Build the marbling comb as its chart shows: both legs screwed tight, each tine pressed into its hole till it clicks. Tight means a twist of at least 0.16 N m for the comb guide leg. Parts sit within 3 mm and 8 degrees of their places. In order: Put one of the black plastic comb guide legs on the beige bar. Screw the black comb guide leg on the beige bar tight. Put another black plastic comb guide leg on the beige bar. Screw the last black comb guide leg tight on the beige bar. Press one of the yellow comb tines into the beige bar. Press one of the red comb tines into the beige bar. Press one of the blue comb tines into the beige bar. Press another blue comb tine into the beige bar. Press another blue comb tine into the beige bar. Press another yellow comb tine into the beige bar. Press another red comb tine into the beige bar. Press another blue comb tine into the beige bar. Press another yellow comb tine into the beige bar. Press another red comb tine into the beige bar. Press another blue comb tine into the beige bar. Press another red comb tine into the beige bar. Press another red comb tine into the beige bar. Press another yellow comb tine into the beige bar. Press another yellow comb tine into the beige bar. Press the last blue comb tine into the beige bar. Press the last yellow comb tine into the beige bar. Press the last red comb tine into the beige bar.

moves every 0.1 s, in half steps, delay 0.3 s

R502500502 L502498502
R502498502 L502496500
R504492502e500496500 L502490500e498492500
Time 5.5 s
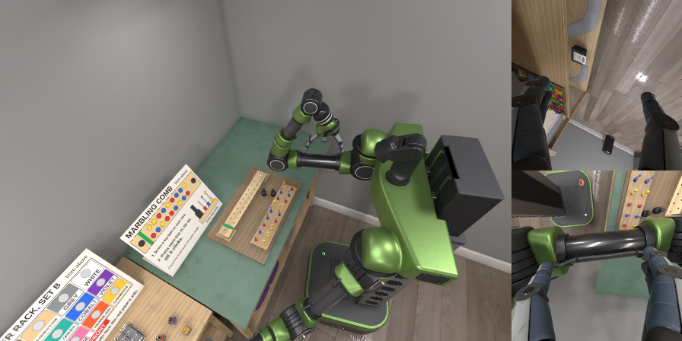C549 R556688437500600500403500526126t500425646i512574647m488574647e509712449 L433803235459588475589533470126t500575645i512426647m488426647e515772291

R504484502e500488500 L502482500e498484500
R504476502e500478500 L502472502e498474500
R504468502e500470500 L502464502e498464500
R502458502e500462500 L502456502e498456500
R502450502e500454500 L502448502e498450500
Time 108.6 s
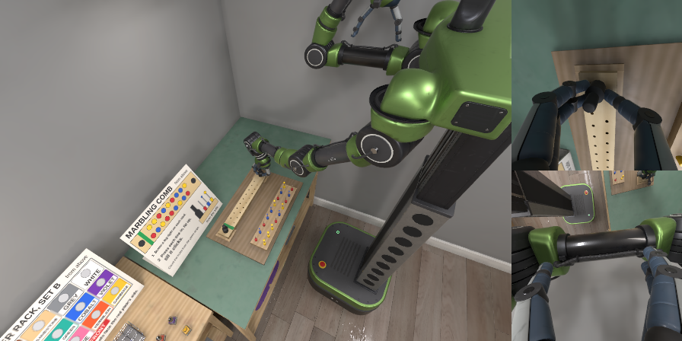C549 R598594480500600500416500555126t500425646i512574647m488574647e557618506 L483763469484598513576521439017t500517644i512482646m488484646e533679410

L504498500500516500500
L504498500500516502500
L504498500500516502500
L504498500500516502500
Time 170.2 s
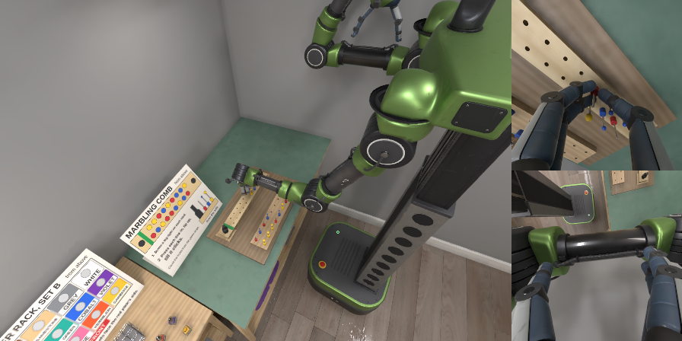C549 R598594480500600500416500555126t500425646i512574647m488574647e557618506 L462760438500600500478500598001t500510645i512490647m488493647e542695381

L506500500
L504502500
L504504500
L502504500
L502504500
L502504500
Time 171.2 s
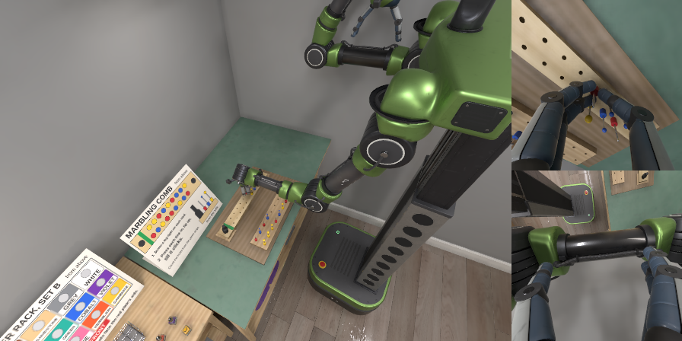C549 R598594480500600500416500555126t500425646i512574647m488574647e557618506 L462762439500600500478500598001t500510645i512490647m488493647e542695381

L502514498
L502512500
L502510500
hold
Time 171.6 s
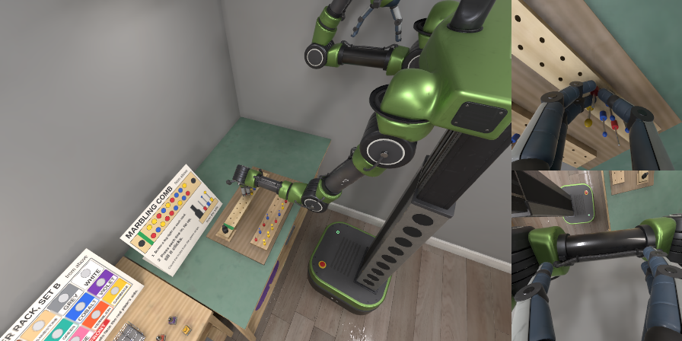C549 R598594480500600500416500555126t500425646i512574647m488574647e557618506 L462763438500600500478500598001t500510645i512490647m488493647e542695381

L502498500i500504499
Lt500496499
Li500504498
hold
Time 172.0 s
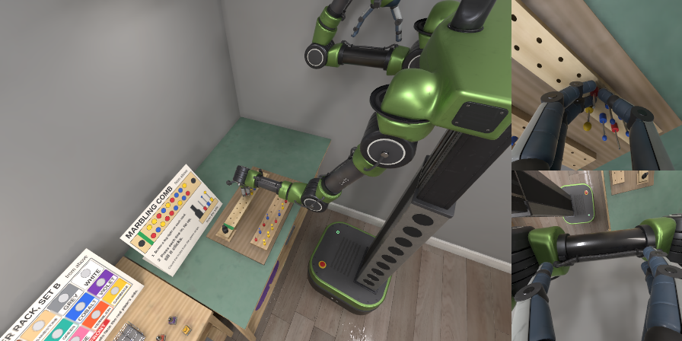C549 R598594480500600500416500555126t500425646i512574647m488574647e557618506 L462764439499600500478500598001t500510645i512491646m488493646e542695381

Lm500502500
L502498498
hold
L504498498t500499499i500502499m500501499
L504496498t500501500i500499500m500499500
L504480498t500502500i500498500m500498500
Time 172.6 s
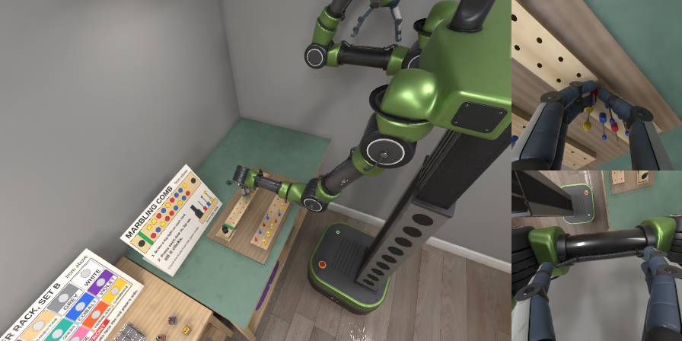C549 R598594480500600500416500555126t500425646i512574647m488574647e557618506 L462764439500600500478500598001t500510646i512490646m488493647e542695381

L502460498t500503500i500497500m500496500
L504432498t500503500i500496500m500495500
L506412496500498500500t500503500i500498500m500495500
L528414478m500496500
L559434455500494500500
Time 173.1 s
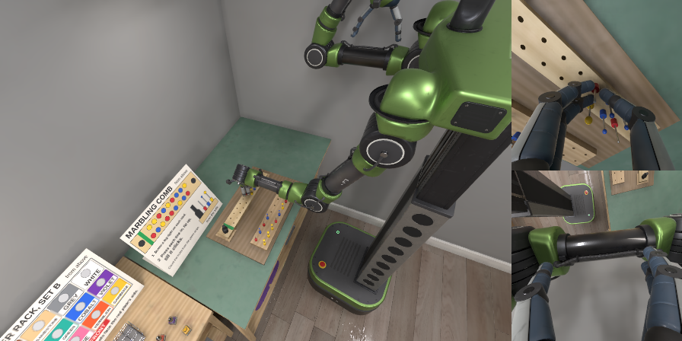C549 R598594480500600500416500555126t500425646i512574647m488574647e557618506 L462759438500600500478500598007t500513646i512487646m488490647e543695380

L587462435500492498500
L602480424500490498500
L610492417500490498500
L612498417500490500500
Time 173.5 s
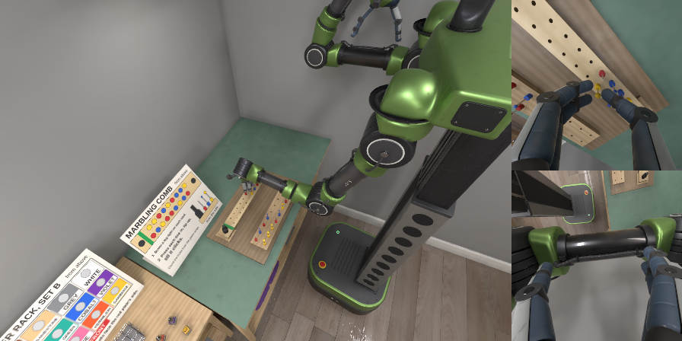C549 R597594480500600500416500555126t500425646i512574647m488574647e557618506 L469748433499600500476500597012t500515646i512486646m488486647e550699376

L610500417500490500500
L608500419500490500500
L602502424498490498500
L595508428498492498500
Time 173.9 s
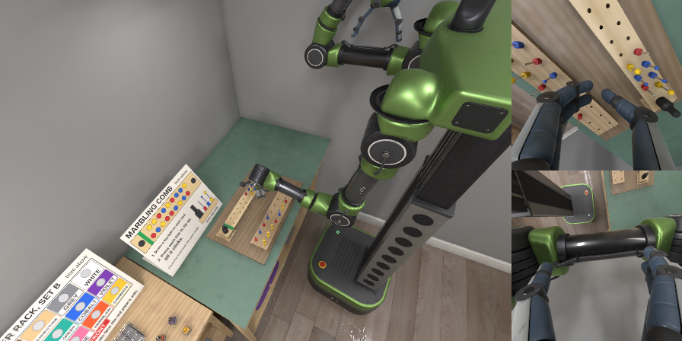C549 R598594479500600500416500555126t500425646i512574647m488574647e557618506 L486747420499600501470499596012t500515646i512486646m488486647e569703366

L576518442498494498500
L555528460500496500500
L532526475500496500500
L517518489
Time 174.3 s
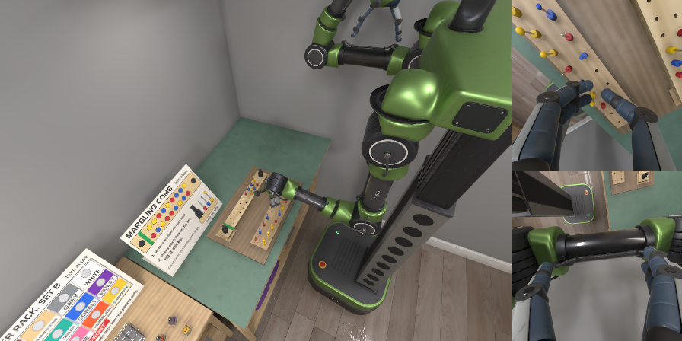C549 R598594480500600500416500555126t500425646i512574647m488574647e557618506 L501748409500600500466500594012t500515646i512486646m488486647e586702358

L508508495
hold
hold
hold
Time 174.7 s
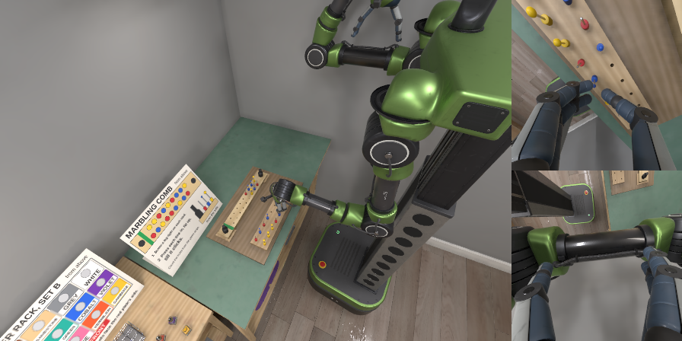C549 R598594480500600500416500555126t500425646i512574647m488574647e557618506 L505751406500600500464500593012t500515646i512486646m488486647e591701356

L502516498t500501500i500498500m500498500
L502534498
L500556498t500501500
L500564500
L500560500
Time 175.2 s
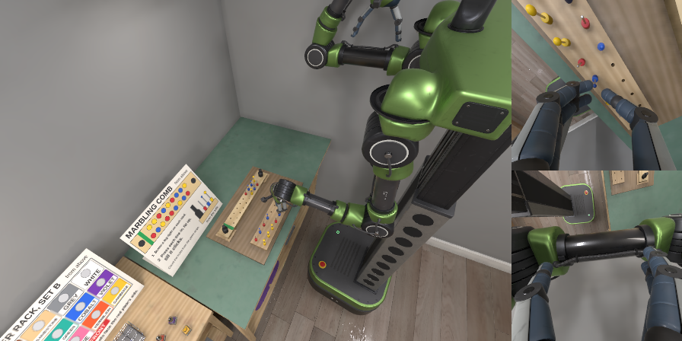C549 R598594480500600500416500555126t500425646i512574647m488574647e557618506 L505753406500600500464500593013t500516646i512486646m488485647e591701356

L502546500
L502528498
hold
hold
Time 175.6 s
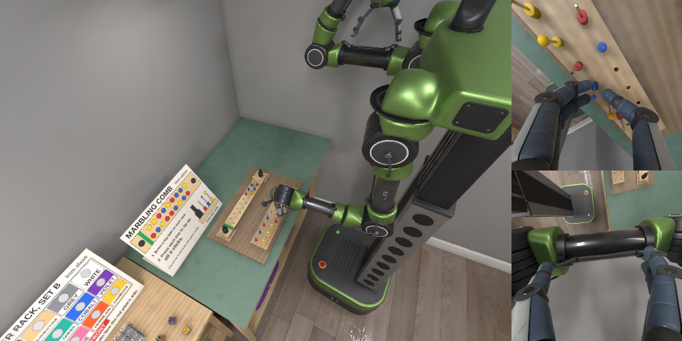C549 R598594480500600500416500555126t500425646i512574647m488574647e557618506 L505762406500600500464500593015t500516646i512485646m488484647e591701356

hold
L502500500
hold
hold
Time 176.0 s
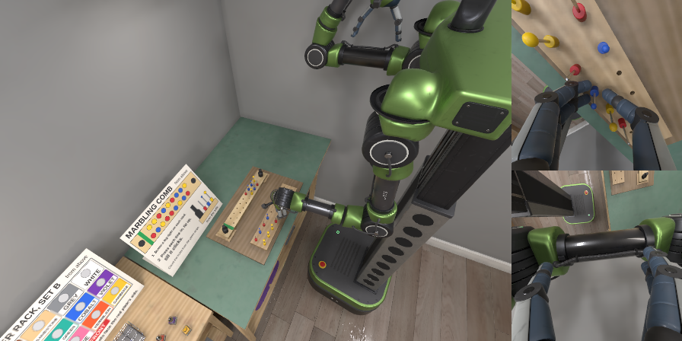C549 R598594480500600500416500555126t500425646i512574647m488574647e557618506 L505765405500600500464500593015t500516646i512484646m488484647e591701356

Lt500495500i500504500m500504500
Lt500494500i500505500m500505500
Lt500494500m500505500
Lt500494500i500505500m500505500
Lt500494500i500505500m500505500
Lt500498499i500501499m500501499
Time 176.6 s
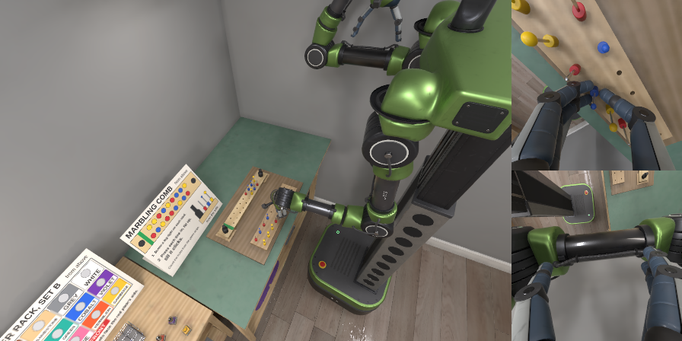C549 R598594480500600500416500555126t500425646i512574647m488574647e557618506 L505765406500600500464500593006t500511646i512488647m488488647e591701356

Lt500495497i500503498m500503498
Lm500504498
L502496498t500495498i500504499
L502482500
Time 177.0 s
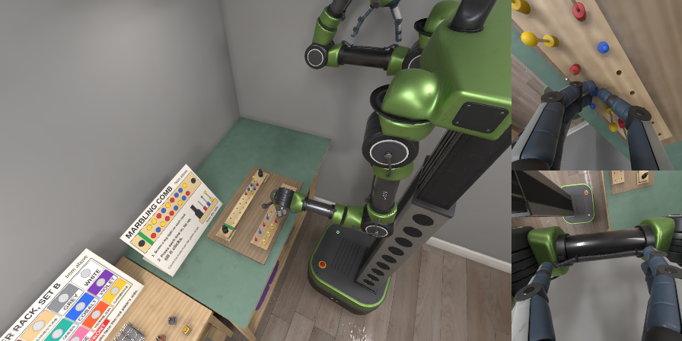C549 R598594480500600500416500555126t500425646i512574647m488574647e557618506 L505765406500600500464500593002t500509646i512489647m488489647e591701356

L502462500
L502436500
L498418502500502500500
L477412514500506500500
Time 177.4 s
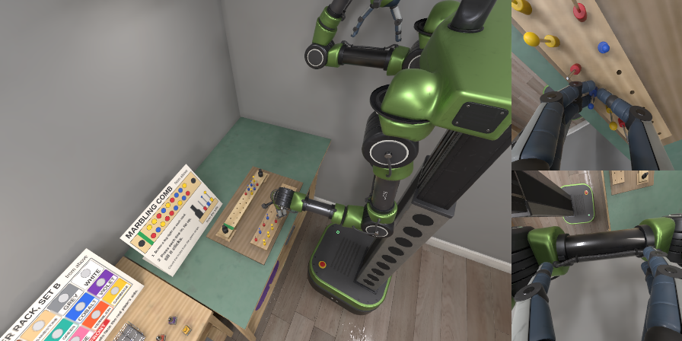C549 R598594480500600500416500555126t500425646i512574647m488574647e557618506 L505763406500600500464500593001t500509645i512490647m488490647e591701356

L452418530500512500500
L426440548500518498500
L407464562500522498500
L397484568500524498500
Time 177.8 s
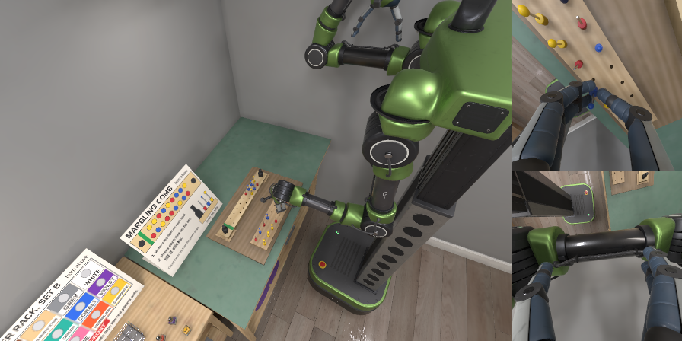C549 R598594480500600500416500555126t500425646i512574647m488574647e557618506 L502750407500600500467500594001t500508646i512490647m488490647e588702358

L393494573500526500500
L393496573500528500500
L393500573500526502500
L401516566502524502500
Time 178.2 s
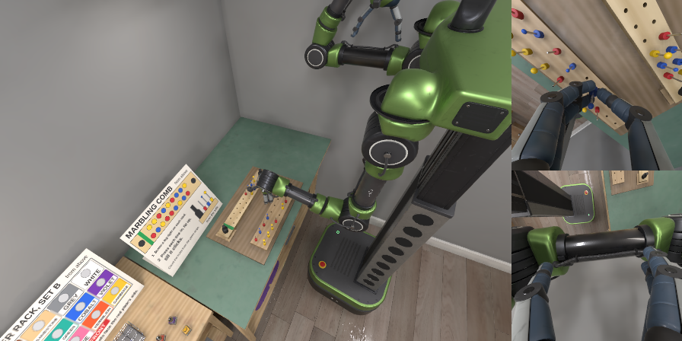C549 R597594480500600500416500555126t500425646i512574647m488574647e557618506 L487746418501600500479500598001t500508645i512490647m488490647e568703366

L414536559502520502500
L443556539
L470566522
L491560507
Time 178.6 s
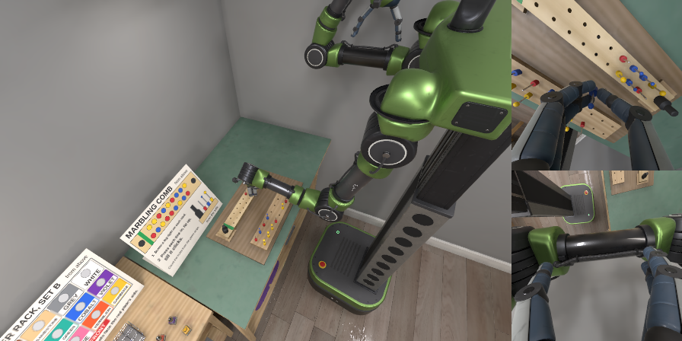C549 R598594480500600500416500555126t500425646i512574647m488574647e557618506 L470749429501600500493500600001t500508645i512490647m488490647e550699375

L500546500
L504528498
hold
hold
